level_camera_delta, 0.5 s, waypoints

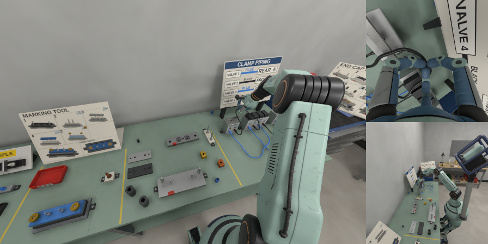R 391 528 653, -15 91 39, 62 -22 75, 5, tips 0 -12 133, 9 4 134, -10 3 133. Base. Head -15 45. Camera 673, 0 71 71, 100 0 0

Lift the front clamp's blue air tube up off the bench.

R531471381487500495495t500510493i485492489m515494489 B500500500
